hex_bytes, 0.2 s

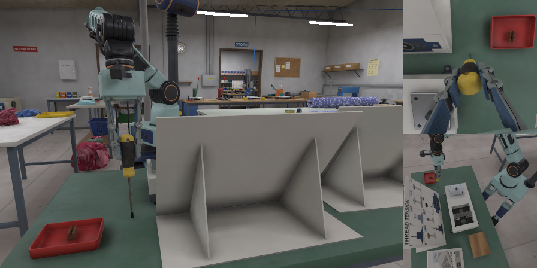R -176 151 562, 7 99 -15, -88 -1 -47, 30. Base. Camera 318, 0 20 98, 100 0 0

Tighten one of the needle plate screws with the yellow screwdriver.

84E7926CA8027E76F4FD8800800800
